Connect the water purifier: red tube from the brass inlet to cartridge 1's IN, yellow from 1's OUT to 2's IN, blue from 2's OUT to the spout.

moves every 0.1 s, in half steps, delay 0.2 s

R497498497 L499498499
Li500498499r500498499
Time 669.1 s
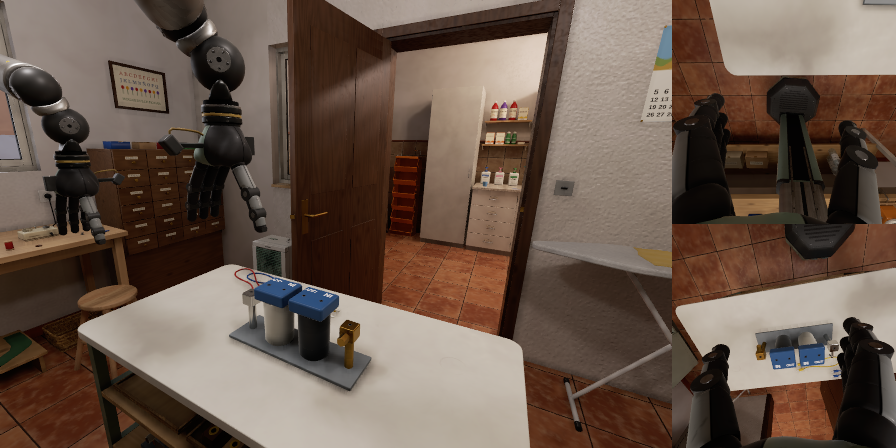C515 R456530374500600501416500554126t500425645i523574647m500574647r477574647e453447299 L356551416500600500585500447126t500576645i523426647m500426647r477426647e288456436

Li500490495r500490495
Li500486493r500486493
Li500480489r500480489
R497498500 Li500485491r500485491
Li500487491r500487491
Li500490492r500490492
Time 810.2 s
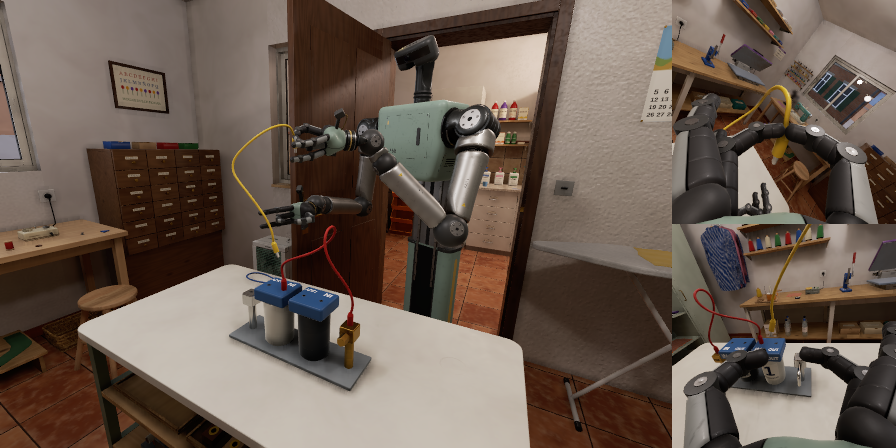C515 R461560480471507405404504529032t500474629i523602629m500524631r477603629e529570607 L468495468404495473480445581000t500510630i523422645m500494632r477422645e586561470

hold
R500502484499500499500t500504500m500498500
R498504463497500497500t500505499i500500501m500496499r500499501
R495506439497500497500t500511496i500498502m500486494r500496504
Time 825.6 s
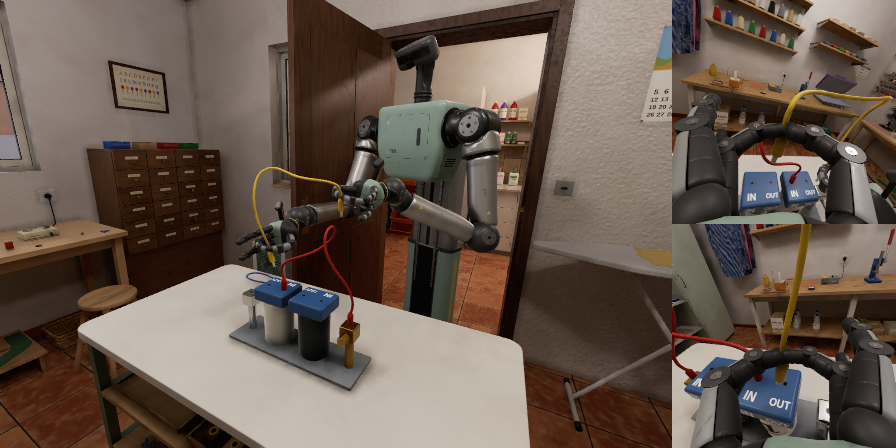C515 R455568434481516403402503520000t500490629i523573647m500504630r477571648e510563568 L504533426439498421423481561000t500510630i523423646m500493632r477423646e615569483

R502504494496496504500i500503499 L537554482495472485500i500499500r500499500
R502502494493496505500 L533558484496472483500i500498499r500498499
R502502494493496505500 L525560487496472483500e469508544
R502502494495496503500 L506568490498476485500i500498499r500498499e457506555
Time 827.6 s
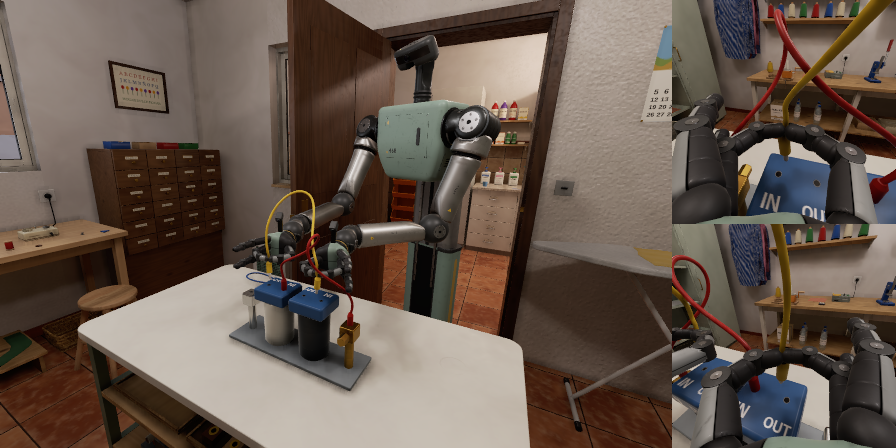C515 R457572428489503401401495511000t500491629i523577646m500504630r477577646e505559564 L490572409472504404404505528000t500510630i523425646m500494632r477425646e582566496

hold
Lr500499500
Li500499500
hold
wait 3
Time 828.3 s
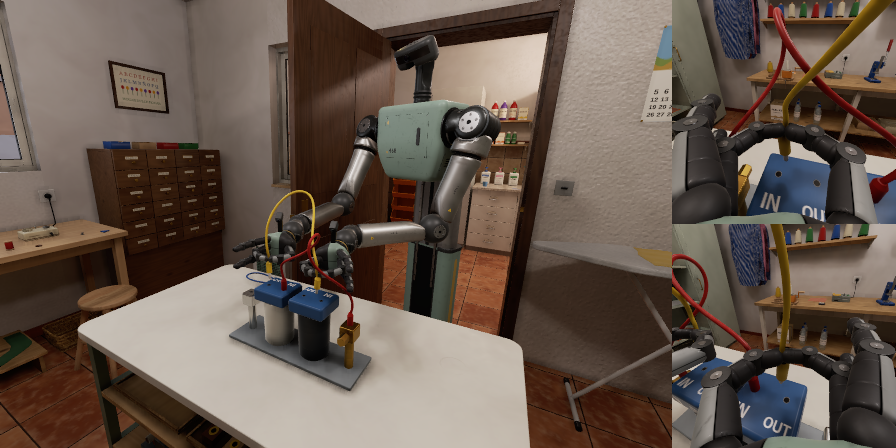C515 R457572428489503401401495511000t500491629i523577646m500504630r477577646e505559564 L490572409472504404404505528000t500510630i523422645m500494632r477423645e582566496

hold
hold
hold
hold
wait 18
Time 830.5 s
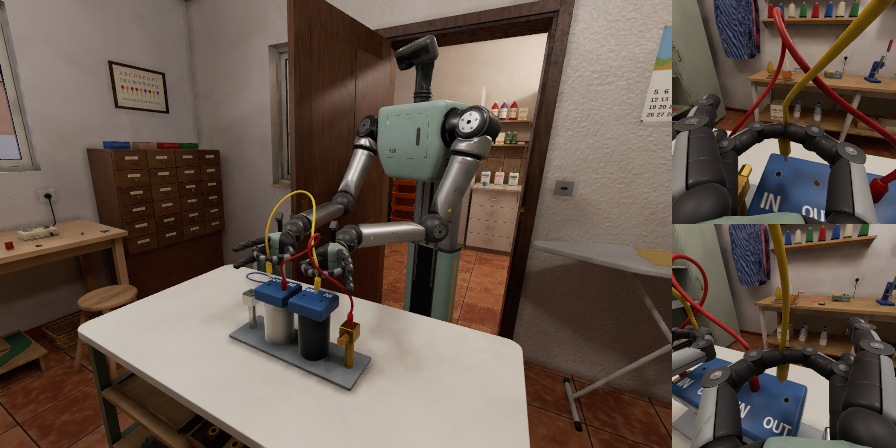C515 R457572428489503401401495511000t500491629i523577646m500504630r477577646e505559564 L490572409472504404404505528000t500510630i523422645m500494632r477423645e582566496

hold
hold
R501506511 L510506506
R498512520 L516512512e515506498
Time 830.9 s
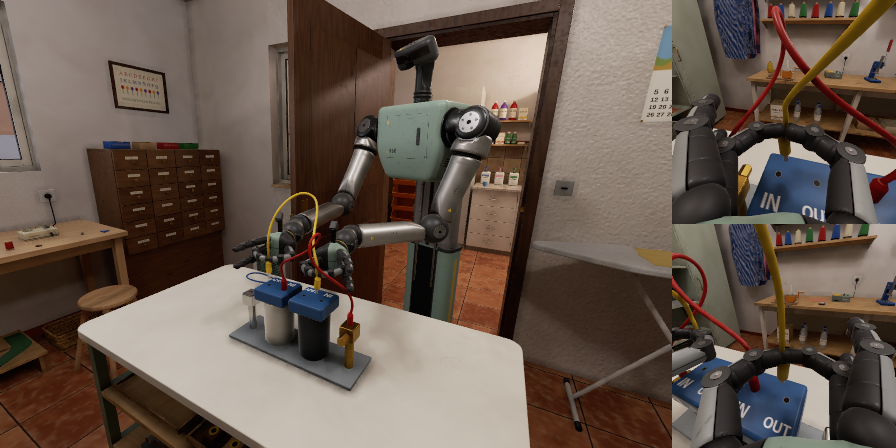C515 R457572428489503401401495511000t500491629i523577646m500504630r477577646e505559564 L490572409472504404404505528000t500510630i523422645m500494632r477423645e582566496

R499514523 L518514510e514504496
R498514517 L513512506
R499514507 L506510500
R501512499 L501510496
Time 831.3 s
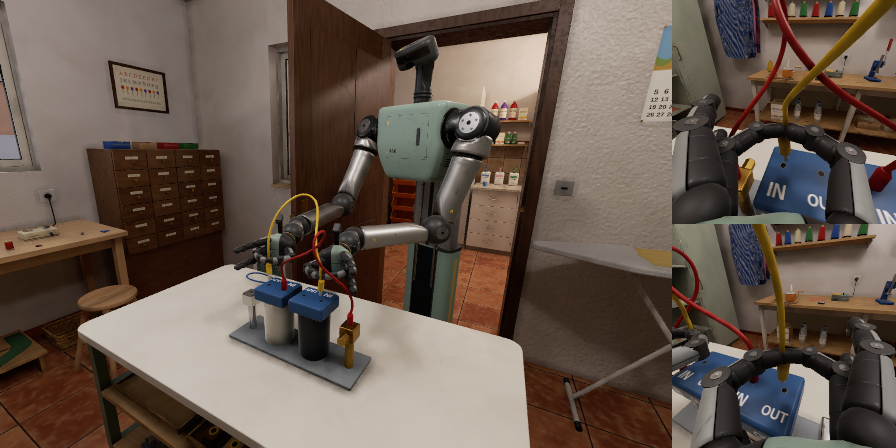C515 R456575431489503401401495511000t500491629i523577646m500504630r477577646e506561566 L492575410472504404404505528000t500510630i523422645m500494632r477423645e585567496

R502508494 L500508494
R502508494 L501508496
R501508496 L503508497
R501506499 L501506499t500483487m500526479
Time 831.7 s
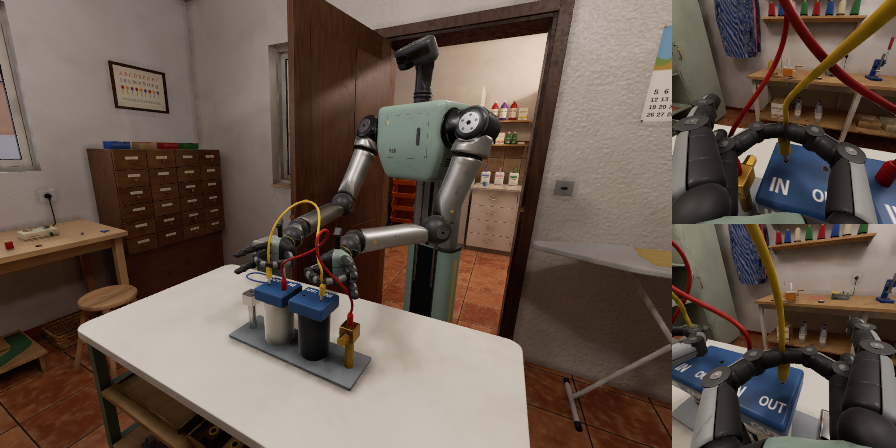C515 R456578431489503401401495511000t500491629i523577646m500504630r477577646e505560565 L492578410472504404404505528000t500510630i523422645m500494632r477422645e584567496

R501504499 Lt500481485m500529475
L501504501t500479482m500532470
Rt500515490m500478483r500501499 Lt500477480m500534466
Rt500517487m500475479 Lt500475477m500536461
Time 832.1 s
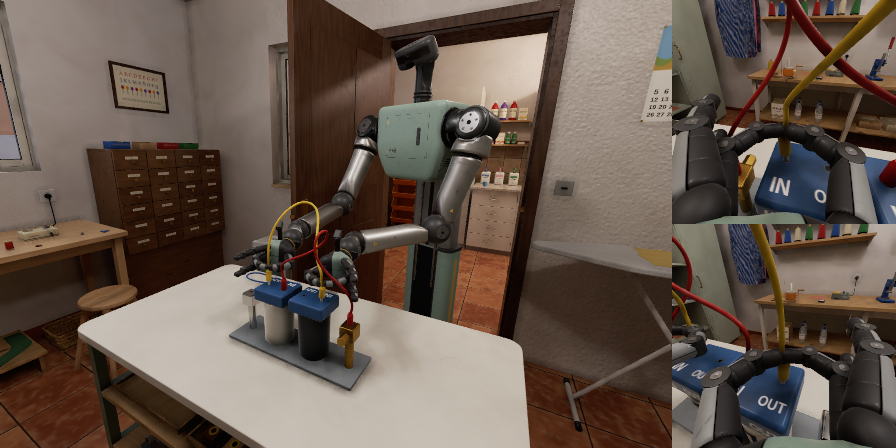C515 R456578430489503401401495511000t500491629i523577646m500504630r477577646e505559564 L492578409472503404404505528000t500510630i523422645m500494632r477422645e584567496

Rt500520484m500471473 Lt500474476m500537459
R502502494t500522482m500468469 L498502506
R505502488t500524479m500466465 L495502512
R506504490 L496504510
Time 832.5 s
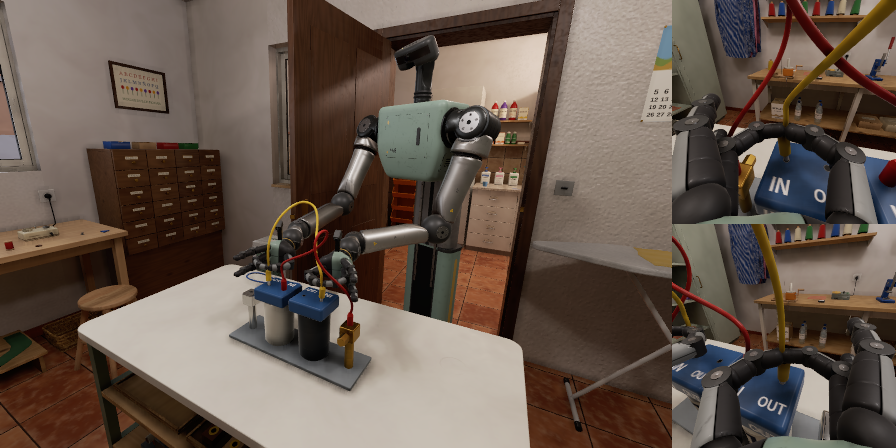C515 R456578430489503401401495511000t500491628i523577646m500504630r477577645e505559564 L492578409472503404404505528000t500509630i523422645m500494632r477422645e583566496

R504508496 L499508504m500538458
R503516500 L501514501t500474475
R501524501 L501520501
R499530501 L501526499
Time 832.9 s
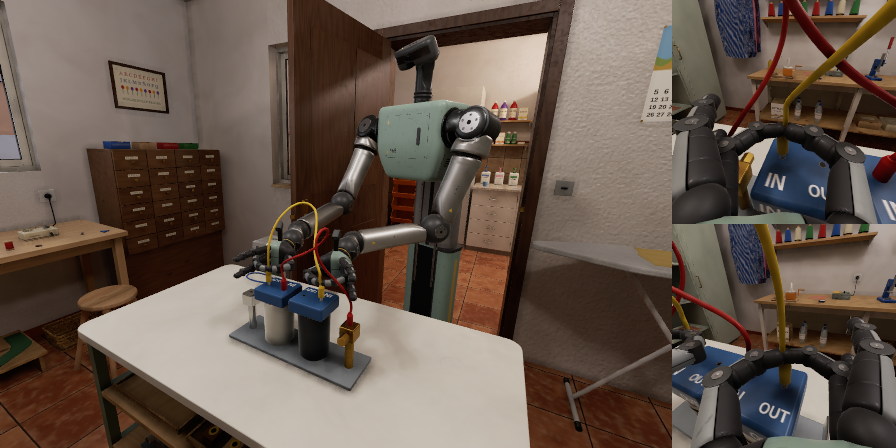C515 R456579428489503401401495511000t500492628i523577646m500504629r477577645e505558562 L491579411472503404404505528000t500509631i523422645m500493633r477422645e582566497

R499532501 L500528497
R499540501 L500530497r500501500
R499548501 L503536497
R499552501 L501538496
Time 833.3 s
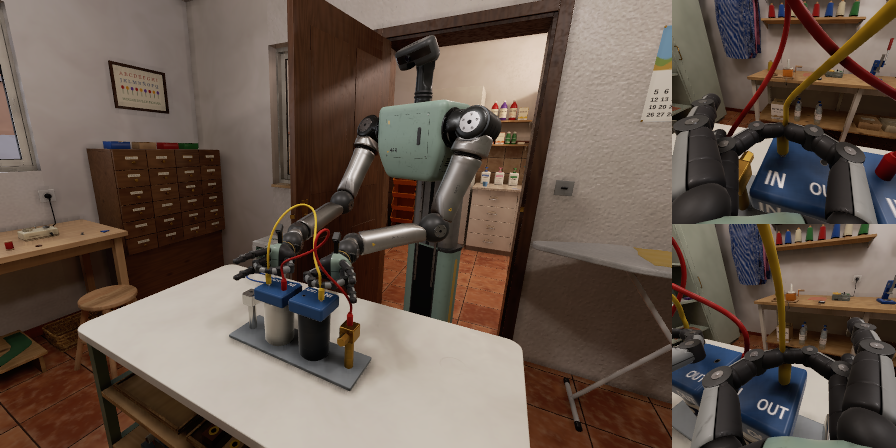C515 R456580428489501401401494511000t500492628i523577646m500504629r477577645e503557560 L491580411472502404404505528000t500509631i523422645m500493633r477422645e581566497

R496548502 L500540494
R495548503 L500540494
hold
hold
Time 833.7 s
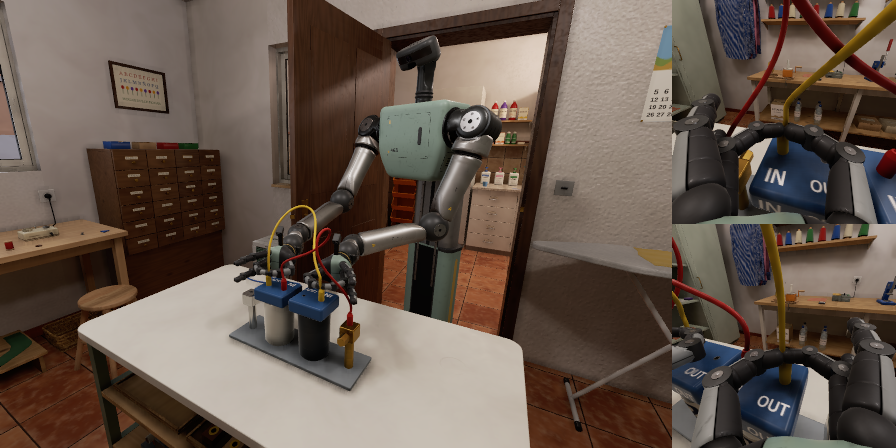C515 R457582428489500401401494511000t500492628i523577646m500504629r477578645e503556559 L492581411472501404404505528000t500509631i523422645m500493633r477421644e581565497

R497532503 L501522496
R500516503 L501510499
R501504501 L501502499m500538457
R503494503 L503496500
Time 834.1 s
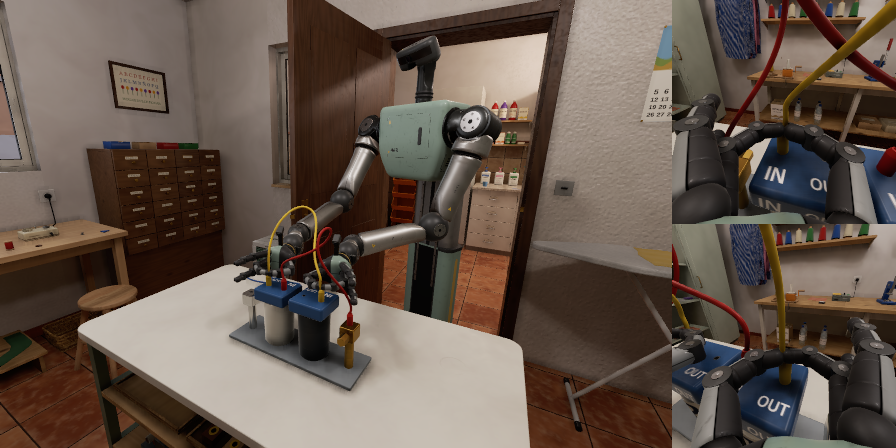C515 R457582428489502401401494511000t500492628i523577646m500504629r477578645e504558561 L492581411472502404404505528000t500509631i523422645m500493633r477420644e581566497

R503492503 L501494501
hold
Rt500521482i500499500m500469470r500498501
Rt500518486i500495502m500472476r500495502
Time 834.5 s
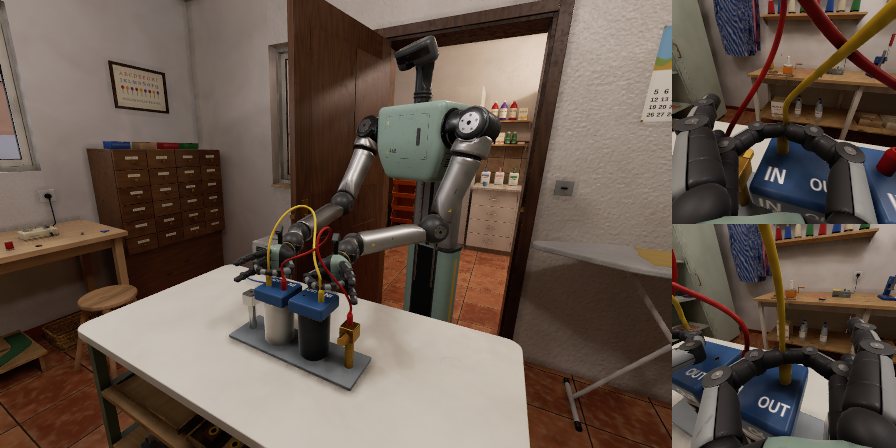C515 R456581428489504401401495511000t500492628i523577646m500504629r477578645e505559562 L491581411472504404404506528000t500509631i523422645m500493633r477420644e583567498

Rt500516489i500494502m500476481r500494503
Rt500513491m500480486
R504492501t500512492i500500499m500481487r500500501
R506490500i500503499r500503499 L501496501
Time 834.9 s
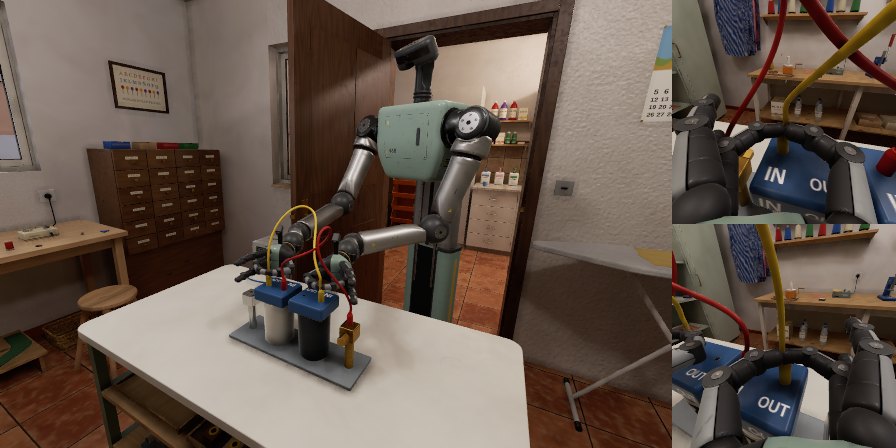C515 R456581428489503401401495511000t500491629i523573647m500504630r477573647e505559562 L491581411472504404404506528000t500509631i523422645m500493633r477420644e583567498

Ri500505498r500504498
Rt500514490m500479484
Rt500516488i500503499m500476480r500502499
Rt500518486m500473477r500502499
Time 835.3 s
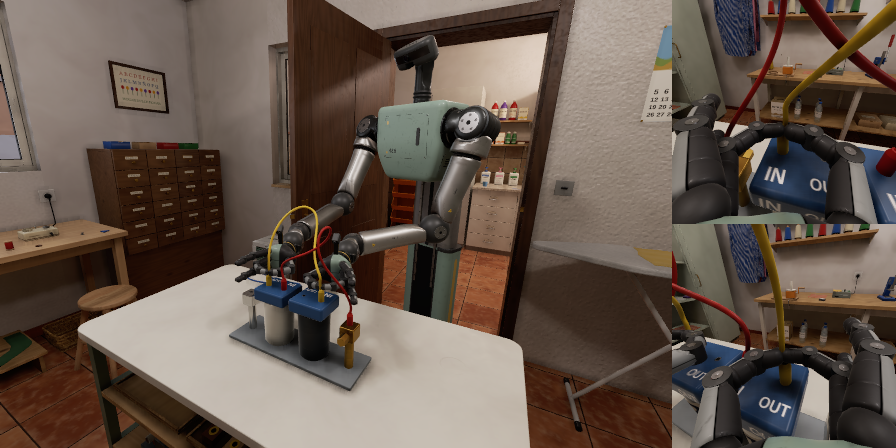C515 R457581428489503401401495511000t500491629i523575646m500504630r477575646e505559563 L491581411472504404404506528000t500509631i523422645m500493633r477420644e583567498

R503496503t500519484m500472474
hold
Rt500519485
Rm500472475
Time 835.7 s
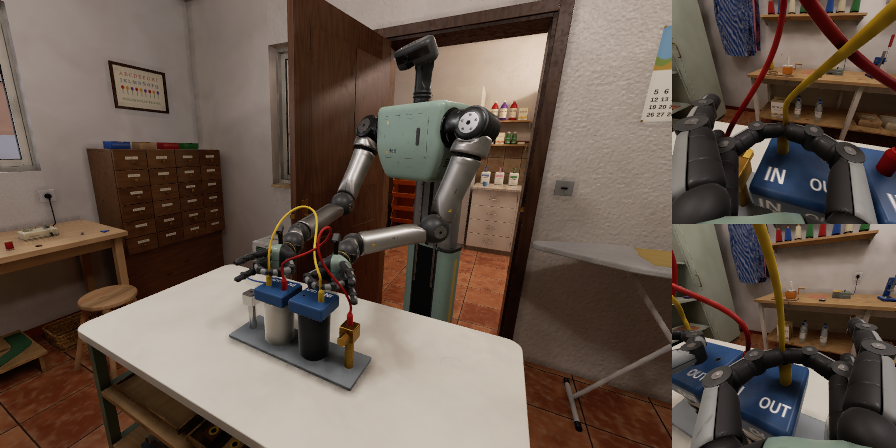C515 R457581428489503401401495511000t500491629i523578645m500504630r477577645e505559562 L492581411472504404404506528000t500509631i523422645m500493633r477420644e583567498

R503496503
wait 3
Ri500501500m500472476r500501500 Lt500474476i500500499m500537459r500502501
R503494503t500511491i500508496m500482485r500508496 Lt500483484i500493496m500528473r500495498
R503492500t500498497i500514492m500501496r500517491 Lt500499495i500486492m500506491r500484491
Rt500489500i500518488m500514500r500515491 Lt500510498i500481489m500489497r500483489
Rt500487501i500516489m500516501r500513491 Lt500512499i500483489m500486498r500483488
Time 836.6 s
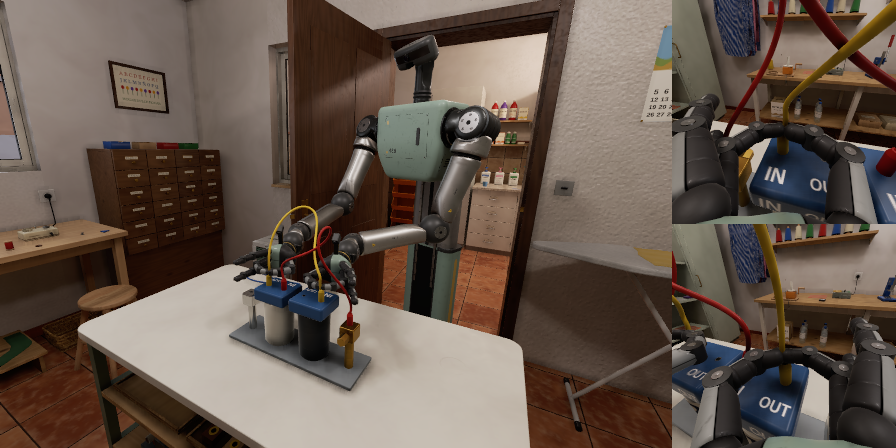C515 R457581428489503401401495511000t500491628i523584642m500505629r477585642e505559562 L491581411472504404404505528000t500510630i523417642m500494632r477414641e583566498

Rt500488502m500515502r500510492 Lt500513500i500487490m500485500r500490492
Rt500494501i500506496m500513502r500509493 Lt500507500m500493501r500494495
Rt500498500i500504497m500503501r500506495 Lt500502500
Ri500503498m500498500
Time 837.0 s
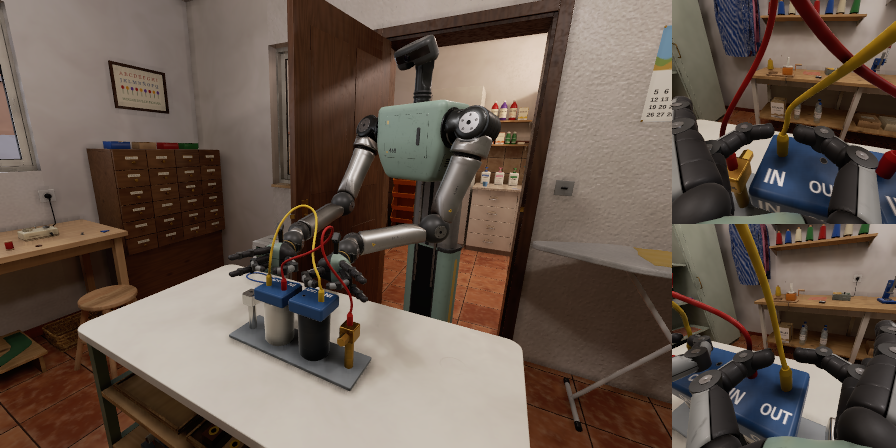C515 R457579428489502401401495511025t500479629i523600631m500521630r477600631e505559562 L492580411472503404404505528024t500521629i523399631m500480630r477398630e583566498

Rt500501500
R502500504 Lm500501500
R503498505 L504498504
R503498508 L505498507
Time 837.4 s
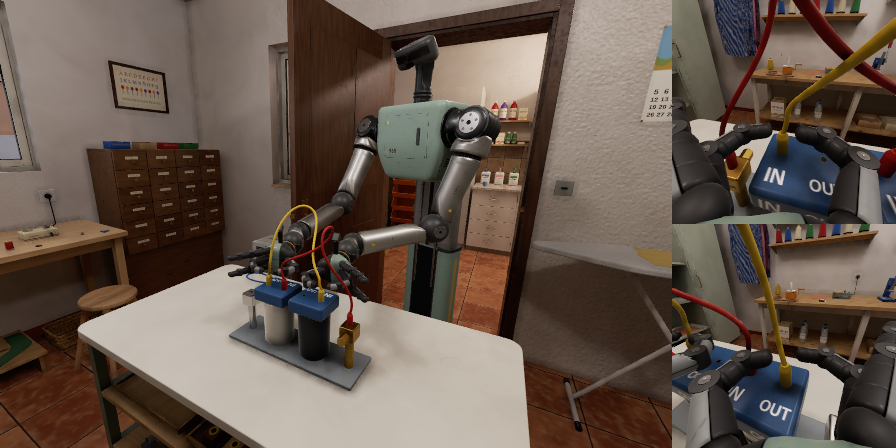C515 R457580428489503401401495511023t500479629i523603629m500520630r477602629e505559562 L491581411472504404404505528023t500521629i523398629m500480630r477397629e583566498

R505496512 L505496512
R504496520 L507496519
R506494532 L510494531
R507494544 L515494543
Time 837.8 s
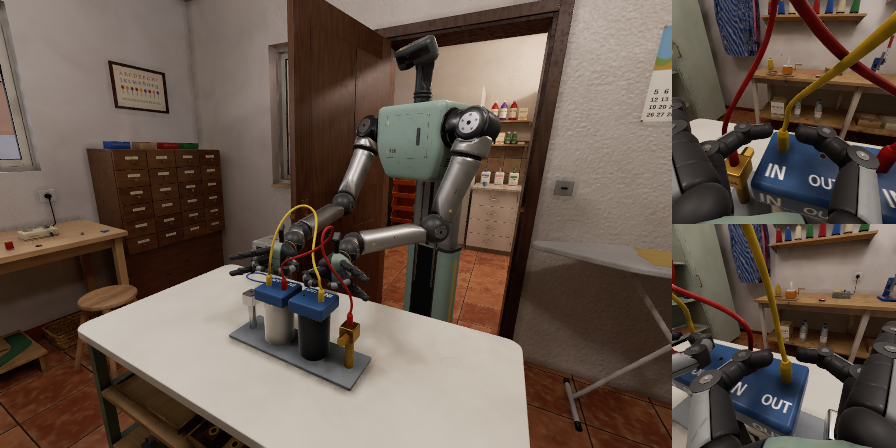C515 R457580430489503401401495511022t500479629i523603629m500519630r477602629e506560565 L492581413472504404404505528022t500521629i523398629m500481630r477397629e584567499

R508492558 L518492556
R508490569 L520490565500504500500e525506520
R501484581499508501500 L514482569499512499500e544510504
R494476588499516504500 L510474565497522497500
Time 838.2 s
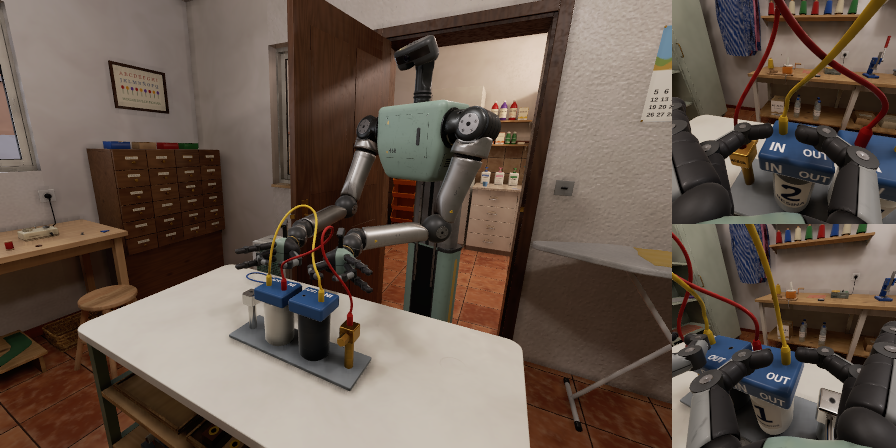C515 R458579442488503401401495511022t500479629i523603629m500519630r477602629e510565576 L495579424471504404405505529022t500521629i523398629m500481630r477397629e589568504

R490470598499520504500 L514468550497530497500
R491464604499524504500 L522462533497534497500
R494460604500526506500 L530460521496534496500
R496460604500526506500 L535458515494534498500
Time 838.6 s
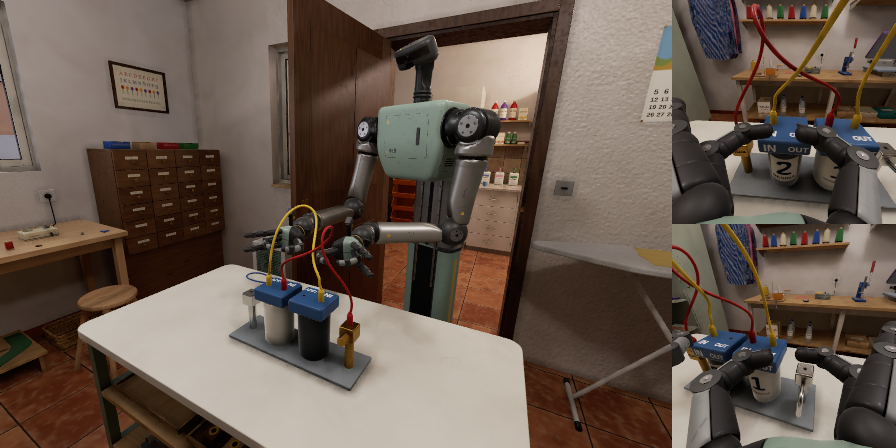C515 R455573463474503403404492526022t500479629i523603629m500519630r477602629e522570593 L498573436452503412412508548022t500521629i523397629m500481630r477397629e606571501

R498458602500524506500 L542456510494534498500
R499458603500524506500 L549454508494534498500
R502458603499524504500 L556452509494534498500e615454409
R506458604499524504500 L564450509494534498500
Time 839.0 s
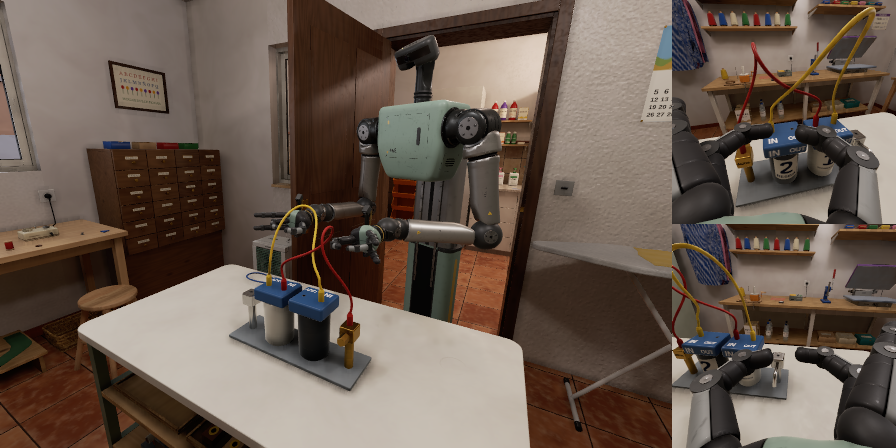C515 R454564486456502410411488543022t500479629i523603629m500519630r477602629e537570608 L506564439432502427427512568022t500521629i523397629m500481630r477397629e629567488

R509458601500522506500 L574448507494534500500
R512458601500520506500 L578448508494532500500
R513460603499518504500 L569458510496524499500
R513462600500516503500 L547470510497514500500
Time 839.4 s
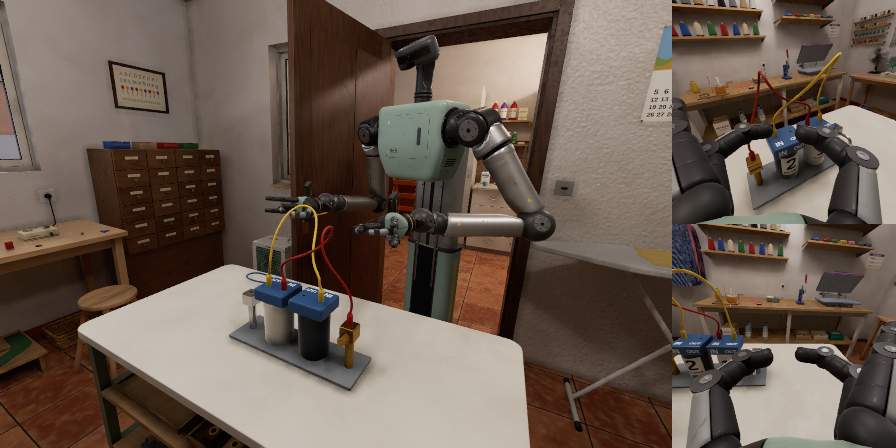C515 R456555509442501418419484557022t500479629i523603629m500519630r477602629e552566621 L521553441416500446447516583022t500521629i523397629m500481630r477397629e656549467

R512470580500512503500 L522484506497506500500
R508480558499508501500
R502490528
hold
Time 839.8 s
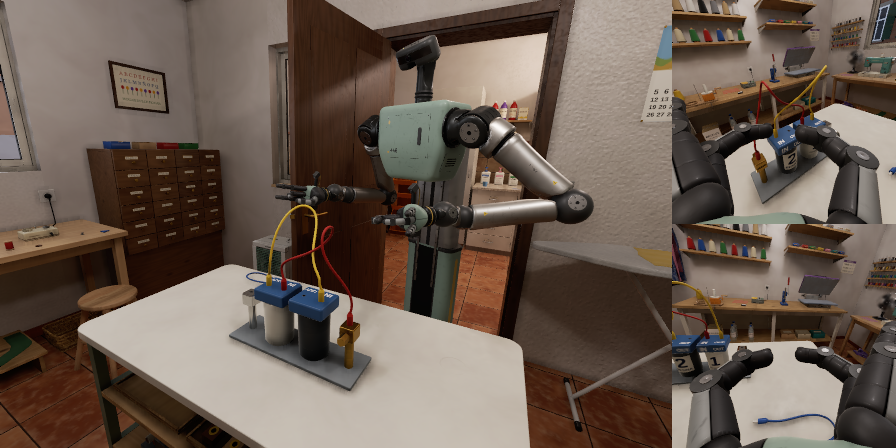C515 R458549527435500424425483564022t500479629i523603629m500519630r477602629e562559631 L528549442412500452453517586022t500521629i523397629m500481630r477397629e663538461

R500500500
hold
hold
hold
